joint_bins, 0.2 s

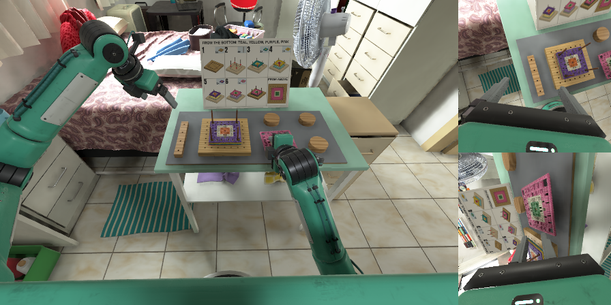R joints 11 10 -21 131 -6 -83 -70, 570 -157 90, 84 6 -53, -53 -2 -85, 28. L joints 67 41 -46 105 67 -98 -155, 647 214 221, 39 -19 -90, -43 -90 1, 108. Torso joints 529. Base. Camera 132 0 557, 65 -1 -76, -2 -100 0

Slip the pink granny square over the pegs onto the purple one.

116 142 142 134 145 143 123 76 128 128 128 128 128 128 128 249 128 128 128 128
